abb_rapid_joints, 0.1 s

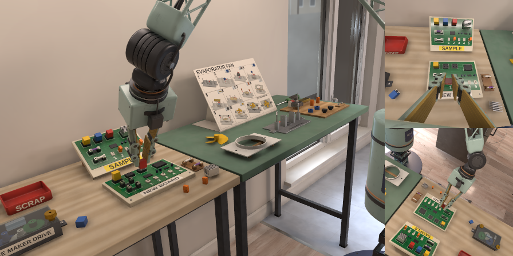R joints 24 43 99 132 -41 113, 733 -500 106, -8 -50 -86, -99 16 0, 20. Torso joints 119. Base. Camera 1129 230 446, -60 -74 -31, -75 65 -8
MoveAbsJ [24.4,43.2,98.7,131.5,-40.6,113.1], vmax, fine, tool0;
g_MoveTo 20.3;
Set_torso [119.1];
Set_base [0.0,0.0,0.0];

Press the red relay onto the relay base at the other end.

MoveAbsJ [28.5,42.4,101.4,125.5,-35.0,110.1], vmax, fine, tool0;
g_MoveTo 0.0;
Set_base [0.1,0.0,0.0];
